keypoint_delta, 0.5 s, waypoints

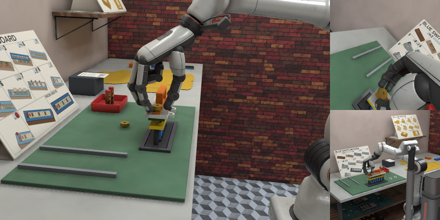R -7 238 800, 0 100 1, -97 1 -23, 28, tips 21 42 177, 33 91 178, 8 91 178, -14 58 87, -31 57 78. Base. Camera 368, 1 30 95, 100 -4 0

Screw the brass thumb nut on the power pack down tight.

R500500502487500524509499470t501499500i500500500m500501500r500499507l501500506
